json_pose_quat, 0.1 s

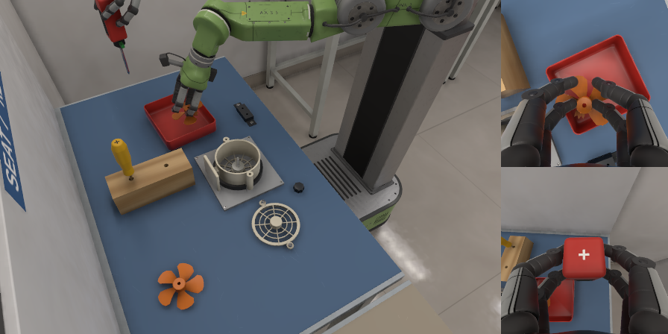R 724 -219 297, 70 6 -71, 8 -100 0, 35, tips 18 -26 146, 18 25 146, -18 25 146, -18 -26 146. L 634 -62 93, 39 -15 -91, -38 -93 -1, 18, tips 18 17 146, 18 -17 146, -18 -18 147, -18 18 147. Base. Camera 819 655 747, -30 -54 -79, -88 48 1
{"right": {"position": [0.724, -0.219, 0.297], "rotation": [0.014, -0.924, -0.040, -0.381], "gripper": 0.035, "thumb": [0.018, -0.026, 0.146], "index": [0.018, 0.025, 0.146], "middle": [-0.018, 0.025, 0.146], "ring": [-0.018, -0.026, 0.146]}, "left": {"position": [0.634, -0.062, 0.093], "rotation": [0.037, 0.959, -0.189, 0.209], "gripper": 0.018, "thumb": [0.018, 0.017, 0.146], "index": [0.018, -0.017, 0.146], "middle": [-0.018, -0.018, 0.147], "ring": [-0.018, 0.018, 0.147]}, "base": [0.000, 0.000, 0.000]}

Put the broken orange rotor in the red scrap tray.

{"right": {"gripper": 0.020, "thumb": [0.018, 0.004, 0.132], "index": [0.019, -0.017, 0.124], "middle": [-0.017, -0.016, 0.125], "ring": [-0.017, 0.015, 0.126]}, "left": {"position": [0.639, -0.091, 0.085], "rotation": [0.050, 0.949, -0.227, 0.215], "thumb": [0.018, 0.017, 0.147], "index": [0.018, -0.017, 0.147], "middle": [-0.018, -0.008, 0.144], "ring": [-0.018, 0.008, 0.144]}}
